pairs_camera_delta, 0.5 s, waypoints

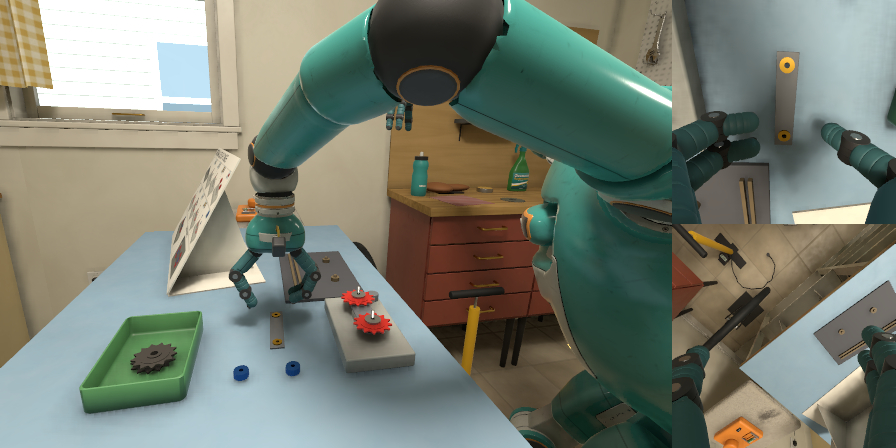R 167 -253 869, -3 97 26, -42 22 -88, 126, tips 0 -75 146, 12 74 147, -12 74 147. L -97 125 559, -3 97 26, -98 2 -18, 49, tips 0 40 140, 12 -27 131, -12 -26 131. Base. Camera 318, 3 -97 -26

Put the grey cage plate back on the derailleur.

R: position x=+0 y=+0 z=+0 rotation rx=+0.0 ry=+0.1 rz=-0.1 | L: position x=-1 y=+7 z=+2 rotation rx=+0.2 ry=-0.3 rz=+0.2 grip=-22 thumb thumb_x=+0 thumb_y=-16 thumb_z=-10 index index_x=+0 index_y=+6 index_z=+0 middle middle_x=+0 middle_y=+6 middle_z=+0 | base forward=+0 left=+0 turn_left=+0.0
